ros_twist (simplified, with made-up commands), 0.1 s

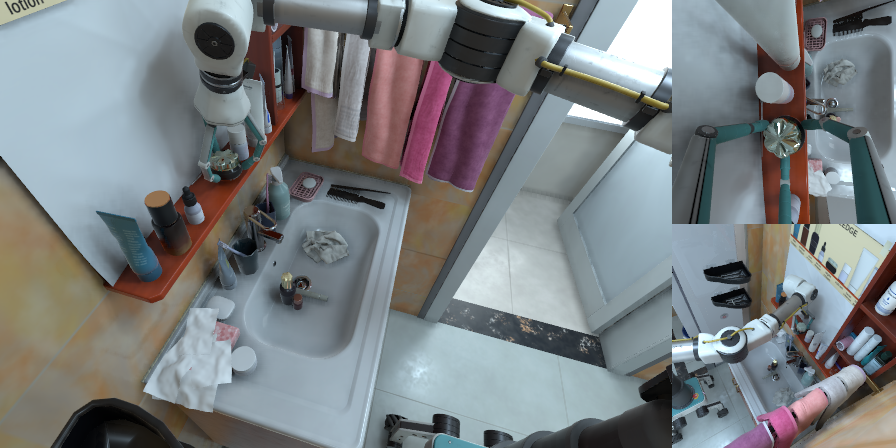R 781 -262 448, 24 -17 -96, -79 53 -29, 56, tips 0 -32 199, 29 19 199, -30 19 199. Base. Camera 453 211 895, 13 -65 -75, -96 -27 6

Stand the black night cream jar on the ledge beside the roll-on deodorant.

twist: {linear: {x: 0.000, y: 0.000, z: 0.000}, angular: {x: 0.00, y: 0.00, z: 0.00}}
gripper: {position: 0.040}
thumb: {thumb_x: 0.000, thumb_y: 0.000, thumb_z: 0.000}
index: {index_x: 0.000, index_y: 0.000, index_z: 0.000}
middle: {middle_x: 0.000, middle_y: 0.000, middle_z: 0.000}
cmd_vel: {linear: {x: 0.000, y: 0.000}, angular: {z: 0.00}}
